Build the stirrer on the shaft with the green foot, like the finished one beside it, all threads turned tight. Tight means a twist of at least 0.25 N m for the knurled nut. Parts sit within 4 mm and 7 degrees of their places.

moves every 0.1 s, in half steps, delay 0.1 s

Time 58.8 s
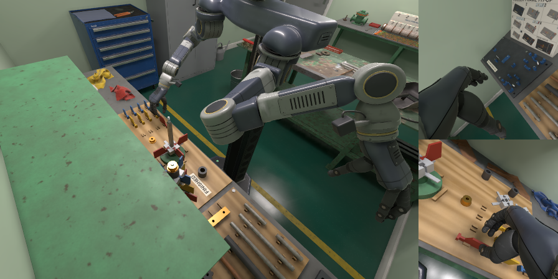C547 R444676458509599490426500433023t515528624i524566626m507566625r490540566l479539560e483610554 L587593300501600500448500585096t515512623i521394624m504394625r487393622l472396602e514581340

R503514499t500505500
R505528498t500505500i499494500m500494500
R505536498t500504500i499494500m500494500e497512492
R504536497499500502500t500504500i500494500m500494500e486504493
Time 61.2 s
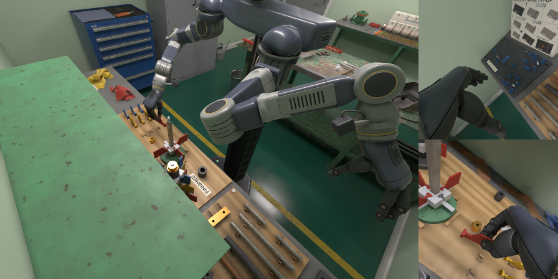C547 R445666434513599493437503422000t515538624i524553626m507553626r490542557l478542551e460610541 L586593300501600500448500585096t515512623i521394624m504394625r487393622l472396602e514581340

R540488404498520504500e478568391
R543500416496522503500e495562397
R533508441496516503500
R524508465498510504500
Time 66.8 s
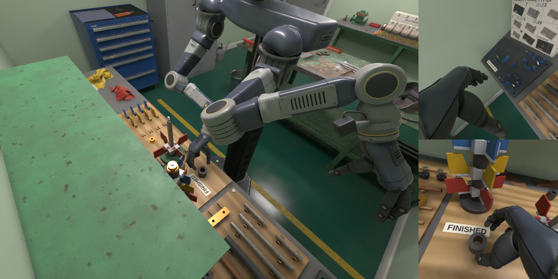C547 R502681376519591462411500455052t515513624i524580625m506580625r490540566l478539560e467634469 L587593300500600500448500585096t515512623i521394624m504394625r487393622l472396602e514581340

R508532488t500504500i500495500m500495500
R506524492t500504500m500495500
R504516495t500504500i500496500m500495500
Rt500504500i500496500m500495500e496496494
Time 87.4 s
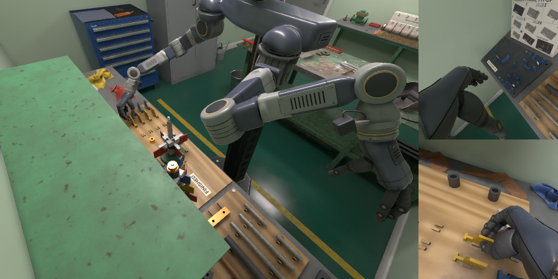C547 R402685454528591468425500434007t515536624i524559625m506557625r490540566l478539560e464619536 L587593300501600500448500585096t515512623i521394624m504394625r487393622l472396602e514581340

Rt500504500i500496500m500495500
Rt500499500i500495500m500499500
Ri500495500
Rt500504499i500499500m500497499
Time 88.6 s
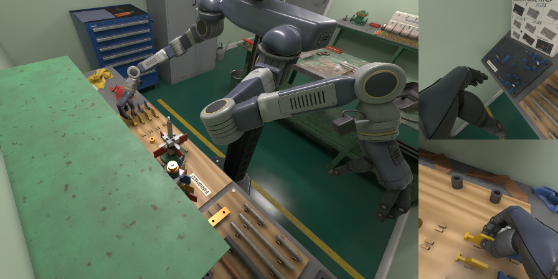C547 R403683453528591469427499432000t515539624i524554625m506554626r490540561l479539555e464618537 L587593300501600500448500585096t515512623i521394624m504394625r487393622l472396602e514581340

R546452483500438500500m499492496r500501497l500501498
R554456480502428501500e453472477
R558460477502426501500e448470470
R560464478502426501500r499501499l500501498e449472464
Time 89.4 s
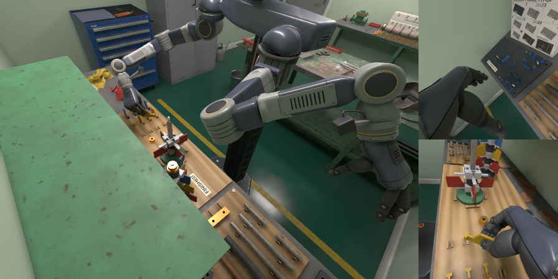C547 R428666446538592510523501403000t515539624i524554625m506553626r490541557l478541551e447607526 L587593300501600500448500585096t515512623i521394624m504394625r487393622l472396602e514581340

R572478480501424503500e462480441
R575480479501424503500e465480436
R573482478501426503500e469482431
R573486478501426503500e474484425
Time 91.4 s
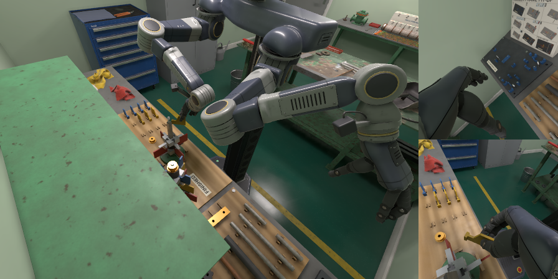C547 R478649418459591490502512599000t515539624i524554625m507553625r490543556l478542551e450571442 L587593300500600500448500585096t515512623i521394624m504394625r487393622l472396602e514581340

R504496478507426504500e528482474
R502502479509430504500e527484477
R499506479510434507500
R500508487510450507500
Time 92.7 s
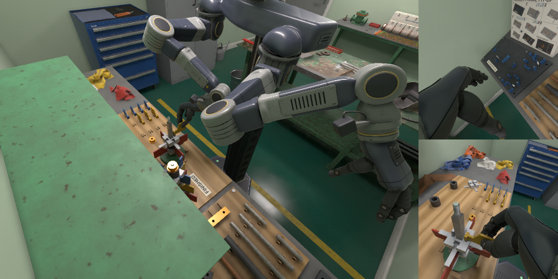C547 R479650409468591472433500574000t515539624i524554625m507553625r490543556l478542551e459566434 L587593300500600500448500585096t515512623i521394624m504394625r487393622l472396602e514581340

R500510504504492506500
R500514504
R501516503
R501516503
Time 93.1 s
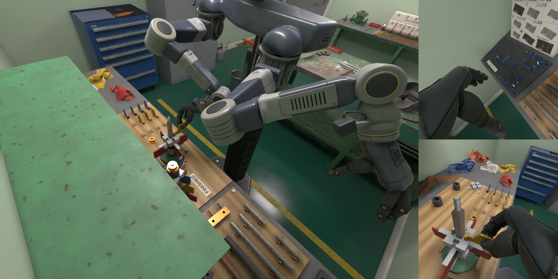C547 R478653410467590472430496571000t515539624i524554625m507553625r490543556l478542551e460568432 L587593300500600500448500585096t515512623i521394624m504394625r487393622l472396602e514581340

R501514503
R501514503
R501512503
R503510504
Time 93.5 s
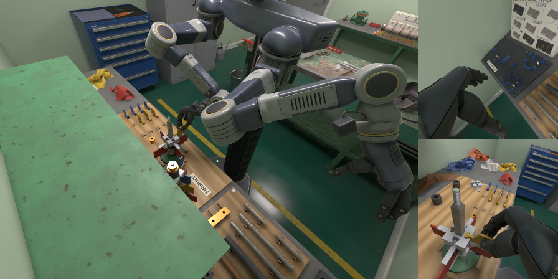C547 R478656410467590472430496571000t515539624i524554625m507553625r490543556l478542551e461570432 L587593300500600500448500585096t515512623i521394624m504394625r487393622l472396602e514581340

hold
hold
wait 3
R500500504
hold
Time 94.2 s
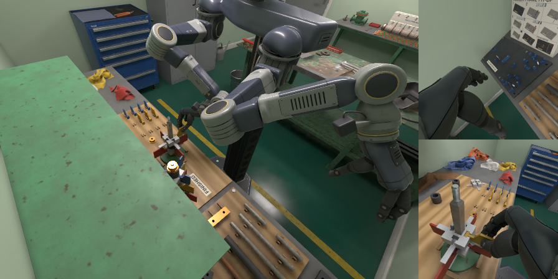C547 R479658410467590472430496571000t515539624i524554625m507553625r490543556l478542551e461572431 L587593300500600500448500585096t515512623i521394624m504394625r487393622l472396602e514581340

R500500504
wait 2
Rt500507498i499497499m499496498
R503498504t500500501i500500501m500499500
R504492506t500499500i500502500m500501500e506490496
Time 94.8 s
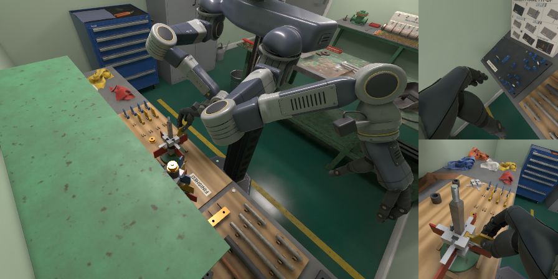C547 R479658410467590472430496571000t516538624i524554625m507553625r490543556l478542551e461572431 L587593300500600500448500585096t515512623i521394624m504394625r487393622l472396602e514581340

R505484507t500498500i500503500m500503500
R512472512500504500500t500497499i500504499m500504499
R517462520498512499500t500492499i500508500m500510499r500499502l500499501
R520472532494534495500t500492500i500508500m500510500r500498504l501497503
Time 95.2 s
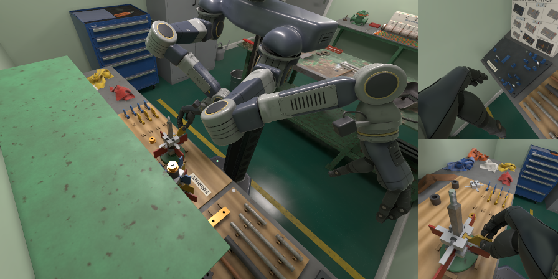C547 R480655411466590473431496572006t516536625i524557625m507556625r490543556l478542551e461569431 L587593300500600500448500585096t515512623i521394624m504394625r487393622l472396602e514581340

R517488542487558489500r500499503l500498504e481494515
R511500546486568488500m499503500r500499506l501499506e477486520
R508506544486572488500r500499505e468498529
R504510542486572488500r500499505l501500504e455512542
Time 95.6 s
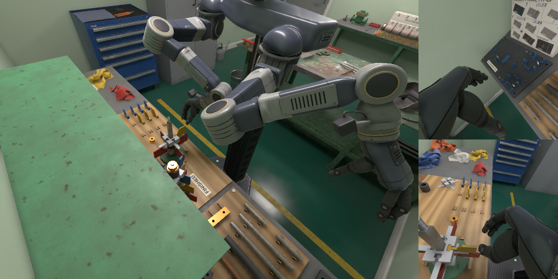C547 R483651419463591479461506592023t516528625i524565625m507566625r490541561l478540555e458567434 L587593300500600500448500585096t515512623i521394624m504394625r487393622l472396602e514581340

R499512542486572488500r500500502l500500502e448514552
R495514542486570488500r500500502e441518567
R493516541486570488500e439530579
R490518539483570489500l500499501e444526586
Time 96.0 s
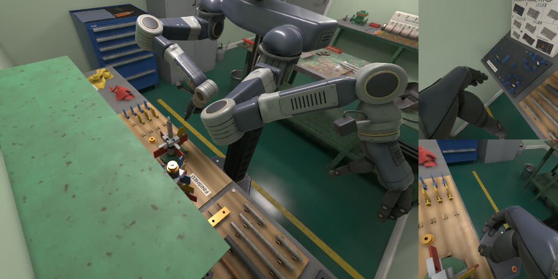C547 R483654428462592490515517597023t516528625i524565625m506566625r490540565l478540559e447570445 L587593300500600500448500585096t515512623i521394624m504394625r487393622l472396602e514581340

R488518539482570491500e449516595
R486518538482570491500e453510604
R484518537481570493500e462510610
R482520536480570495500e473514614
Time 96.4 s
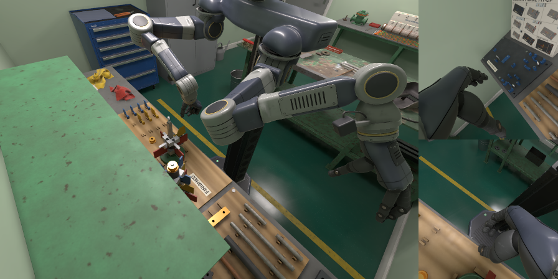C547 R480658436466594497564526573023t516528625i524565625m506566625r490540566l478539560e435574466 L587593300500600500448500585096t515512623i521394624m504394625r487393622l472396602e514581340

R481522533482570496500e480514617
R480522532481570497500e491506614
R478522531480570499500
R473518527481570502500
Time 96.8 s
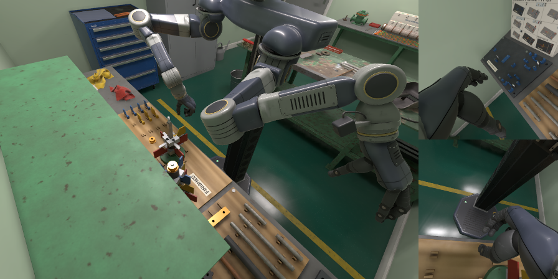C547 R476663443469595501592530526023t516528625i524565625m506566625r490540566l478539560e430576490 L587593300500600500448500585096t515512623i521394624m504394625r487393622l472396602e514581340

R472522526484570501500e518510609
R470522525484570501500e525506604
R466520524483570503500e533508596
R461520521483572503500e540514591
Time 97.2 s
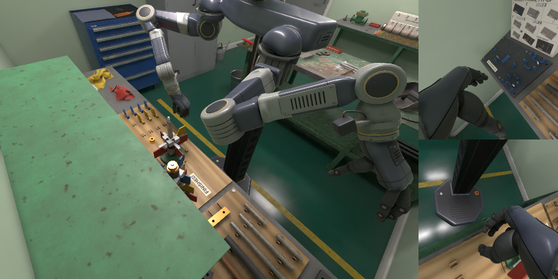C547 R469667448470595506591531472023t516528625i524565625m506566625r490540566l478539560e433578514 L587593300500600500448500585096t515512623i521394624m504394625r487393622l472396602e514581340

R457520519486572502500
R453518519487570500500
R446518518487570500500
R442516518487572500500
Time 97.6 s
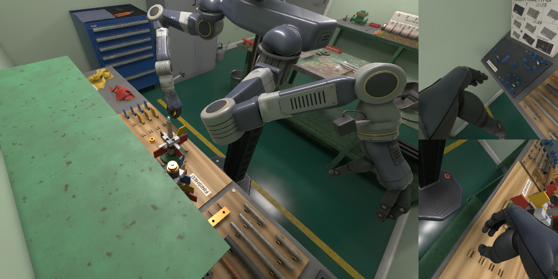C547 R460672452473596510562525426023t516528625i524565625m506566625r490540566l478539560e443582533 L587593300500600500448500585096t515512623i521394624m504394625r487393622l472396602e514581340

R438514517487572498500
R432510516487572496500
R428508516487570494500
R421506517487570491500
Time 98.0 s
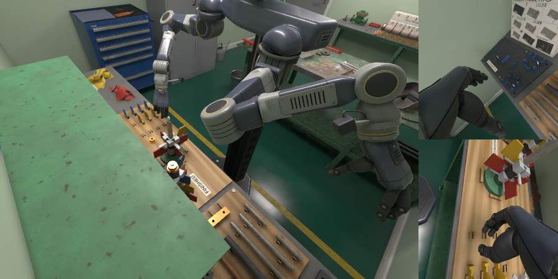C547 R446675456482598513515516402023t516528625i524565625m506566625r490540566l478539560e455591546 L587593300500600500448500585096t515512623i521394624m504394625r487393622l472396602e514581340

R418504518486570488500
R415502519482568487500
R414500520480566486500e526536502
R414498520480564486500e520534496
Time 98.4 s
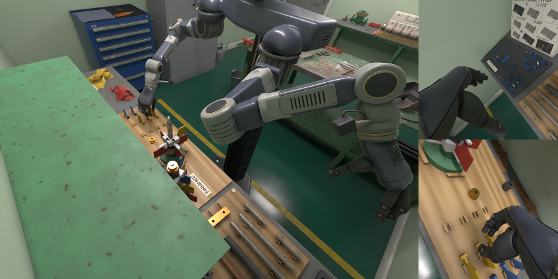C547 R429676459497600508464506407023t516528625i524565625m506566625r490540566l478539560e465601549 L587593300501600500448500585096t515512623i521394624m504394625r487393622l472396602e514581340

R421496519480558486500e515532492
R442498514483544489500e511524492
R464498509489526495500e505516494
R484498506496512498500
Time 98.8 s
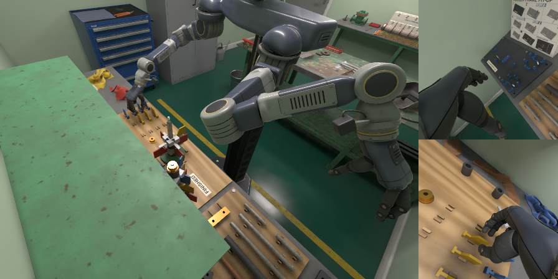C547 R412676462509599492429501429023t516528625i524565625m506566625r490540566l478539560e468607548 L587593300501600500448500585096t515512623i521394624m504394625r487393622l472396602e514581340

hold
hold
hold
hold
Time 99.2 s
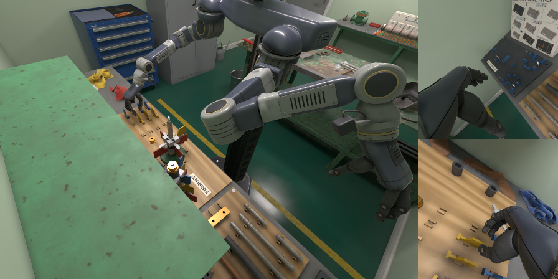C547 R410676462509599490426500433023t516528625i524565625m506566625r490540566l478539560e469608548 L587593300501600500448500585096t515512623i521394624m504394625r487393622l472396602e514581340

hold
R503500499
hold
R503498499
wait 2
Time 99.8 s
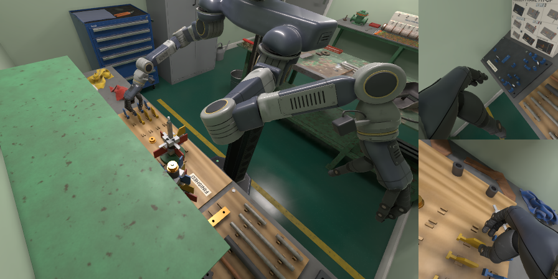C547 R410676462509599490426500433023t516528625i524565625m506566625r490540566l478539560e469609548 L587593300501600500448500585096t515512623i521394624m504394625r487393622l472396602e514581340

R502514501t499505499i500496500m500497500
R503530499497500501500t499506499m500496500
R506538496t500505500i500495500m500496500
R506536496t500503500i500495500m500496500
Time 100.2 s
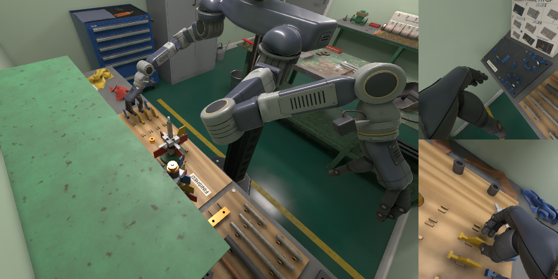C547 R411680461509599489426499433016t515532624i524562625m506563625r490540566l478539560e469610547 L587593300501600500448500585096t515512623i521394624m504394625r487393622l472396602e514581340

R505528498t500503500i500495500m500496500
R503518499t500504500i500495500m500496500
Ri500495500m500496500
Rt500504500i500495500m500496500
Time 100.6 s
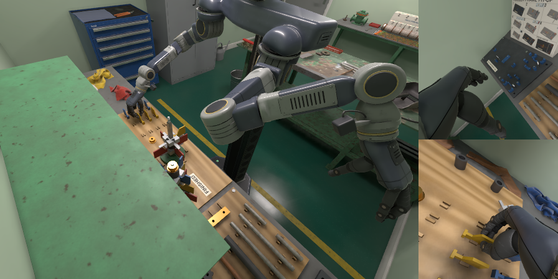C547 R411686461509599489426499433007t515536624i524556626m506558625r490540566l478539560e470614545 L587593300501600500448500585096t515512623i521394624m504394625r487393622l472396602e514581340

Rt500504500i500495500m500496500
Rt500499500i500499499m500495500
R502500501t500501500i499498499m501500500
Rt501507498i499496499m500499499r500500499l501501499
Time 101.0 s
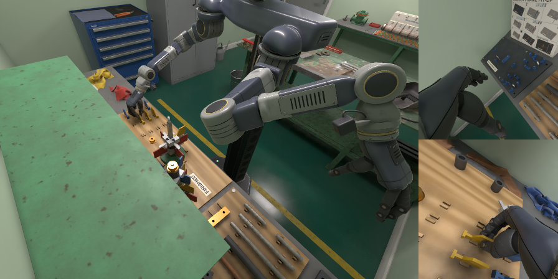C547 R411686461509599489426499433003t515536625i524553626m506554626r490540566l478539560e470614545 L587593300501600500448500585096t515512623i521394624m504394625r487393622l472396602e514581340

Rt501514496i498493498m500497498r500500497l501501497
Rt501516494i498491497m499494497
R502494501r500500497l501500497
R504486502i498491497m499493497r500500497l500500498
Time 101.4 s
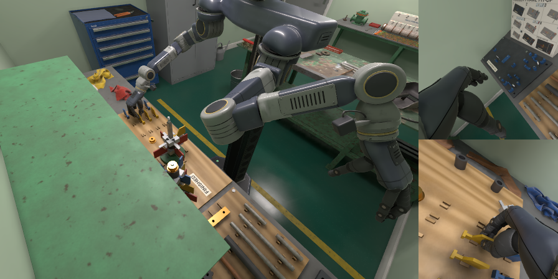C547 R411686461509599489426499433000t515538624i524553626m507555625r490540564l479540557e470614545 L587593300501600500448500585096t515512623i521394624m504394625r487393622l472396602e514581340

R511470496502494501500r500500497l500500498
R521454488502484501500r500500497l500500498
R543442472502462501500e466450510
R566438457504444502500t502515495r500501497l500501498e454440504
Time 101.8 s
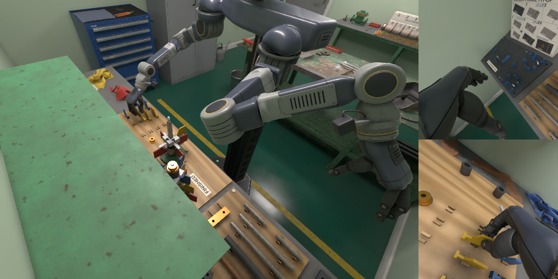C547 R414679459509599491432500427000t514538624i524552626m506554625r490540560l479540554e469611546 L587593300501600500448500585096t515512623i521394624m504394625r487393622l472396602e514581340

R576440448504436502500
R579444447502432501500
R577444447502430501500r499501498l500501498
R579444447500430500500
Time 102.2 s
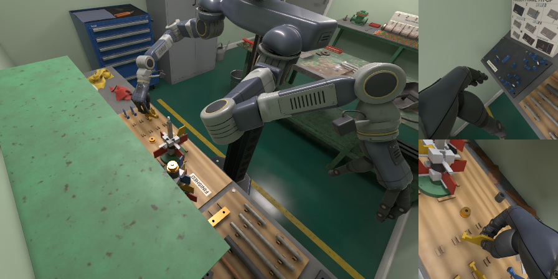C547 R431666448511599498474501403000t514538624i524552626m506554625r490541558l479541553e460600546 L587593300501600500448500585096t515512623i521394624m504394625r487393622l472396602e514581340

R578444449501430498500e444478455
R576444450501430498500r500502499e441478444
R575444447499428497500e439484430
R573446447499428497500e440488417
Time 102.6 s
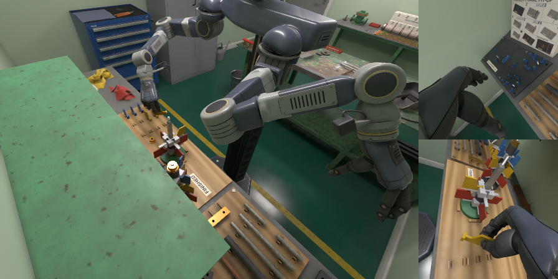C547 R447654437510599505527502404000t514538624i524552626m506554625r490543556l478541551e448595537 L587593300501600500448500585096t515512623i521394624m504394625r487393622l472396602e514581340

R571450446500428496500e441486402
R569454445500428496500e445486389
R568462442499428497500e454488375
R567468440499430497500e466488365
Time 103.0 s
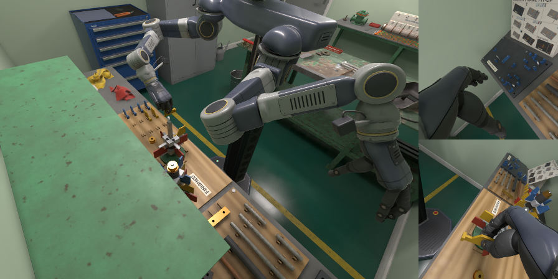C547 R461645427509599509569501427000t514538624i524552626m506554625r490543556l478541551e436591516 L587593300501600500448500585096t515512623i521394624m504394625r487393622l472396602e514581340

R565476436498430499500e480490359
R564486433498430499500e496492349
R561494430498430499500e512494352
R553502428496432498500e528494356
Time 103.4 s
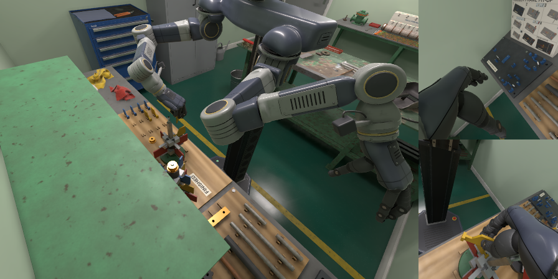C547 R476640411503599513598499479000t514538624i524552626m506554625r490543556l478541551e432589486 L587593300501600500448500585096t515512623i521394624m504394625r487393622l472396602e514581340

R542510432496434500500e543496363
R531518437497434501500e555492369
R515524443497436501500e563492386
R500528451499442502500e567492399
